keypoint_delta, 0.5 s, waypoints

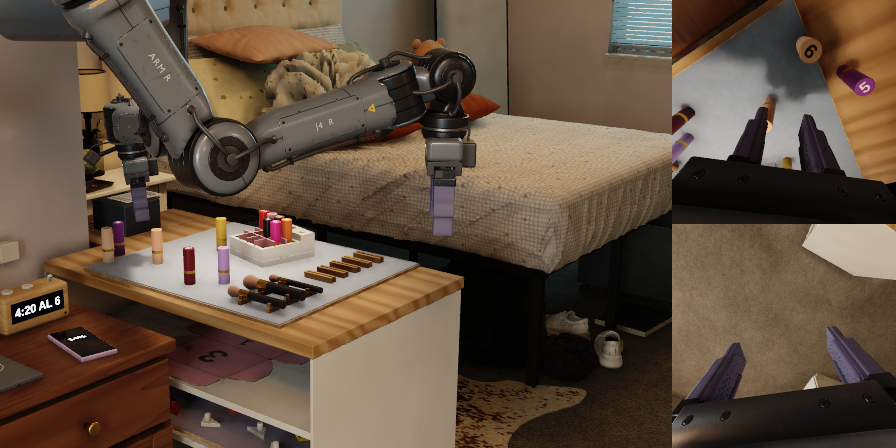R 155 382 1425, 0 100 0, 5 0 100, 94. L -408 545 2061, 8 100 0, -24 2 97, 37. Base. Camera 1460, 0 27 96, 100 0 0

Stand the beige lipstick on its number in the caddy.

R500500500 L429504492475499498487501501 B500500500
